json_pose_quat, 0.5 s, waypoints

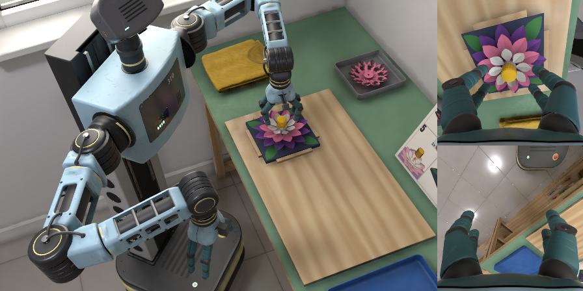R 382 -285 197, 0 0 -100, 0 100 0, 112, tips 19 -66 131, 19 66 131, -19 66 131, -19 -66 131. L 346 245 106, 0 0 -100, -85 -53 0, 69, tips 19 43 131, 19 -43 131, -19 -44 131, -19 41 131. Base. Camera 756 -761 1250, -36 55 -76, 89 44 -10
{"right": {"position": [0.382, -0.285, 0.197], "rotation": [0.001, 0.000, -1.000, -0.001], "gripper": 0.112, "thumb": [0.019, -0.066, 0.131], "index": [0.019, 0.066, 0.131], "middle": [-0.019, 0.066, 0.131], "ring": [-0.019, -0.066, 0.131]}, "left": {"position": [0.346, 0.245, 0.106], "rotation": [0.001, 0.874, -0.486, 0.000], "gripper": 0.069, "thumb": [0.019, 0.043, 0.131], "index": [0.019, -0.043, 0.131], "middle": [-0.019, -0.044, 0.131], "ring": [-0.019, 0.041, 0.131]}, "base": [0.000, 0.000, 0.000]}

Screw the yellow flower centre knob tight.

{"left": {"position": [0.331, 0.181, 0.181], "rotation": [-0.001, 0.877, -0.481, 0.000], "gripper": 0.071, "thumb": [0.018, 0.044, 0.131], "index": [0.019, -0.044, 0.131], "ring": [-0.019, 0.043, 0.131]}}
